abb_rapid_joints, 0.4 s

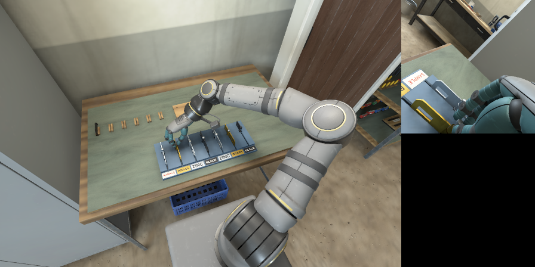R joints 69 59 81 111 -12 56 -78, 410 87 65, -7 18 -98, 0 98 18, 3, tips 12 31 104, 21 47 106, 5 46 105. Torso joints 508. Base. Camera 11 134 623, 58 -20 -79, -32 -95 0
MoveAbsJ [68.6,58.5,80.6,110.6,-11.7,55.6,-78.1], vmax, fine, tool0;
g_MoveTo 3.0;
Set_thumb [12.3,30.7,104.5];
Set_index [20.6,46.9,105.9];
Set_middle [4.8,45.6,105.1];
Set_torso [507.9];
Set_base [0.0,0.0,0.0];

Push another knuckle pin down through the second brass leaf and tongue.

MoveAbsJ [68.3,58.9,79.9,110.8,-12.1,55.0,-78.4], vmax, fine, tool0;
g_MoveTo 0.0;
Set_thumb [13.1,33.1,103.9];
Set_index [20.0,44.4,105.2];
Set_middle [4.8,45.7,105.1];
Set_base [0.0,0.1,0.0];
